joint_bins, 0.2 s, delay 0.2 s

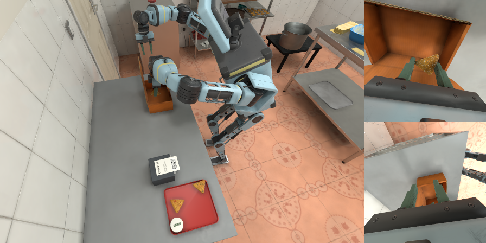R joints 139 40 -101 74 117 -93 -62, 577 -257 220, -3 21 -98, -99 -12 0, 40. L joints 134 11 -105 84 100 -78 74, 550 13 119, 17 2 -99, -5 100 1, 49. Torso joints 414. Base. Camera 476 850 911, -7 -59 -81, -99 12 -1

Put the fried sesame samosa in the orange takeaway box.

128 128 128 128 128 128 128 93 112 110 125 104 120 134 127 110 128 128 128 128
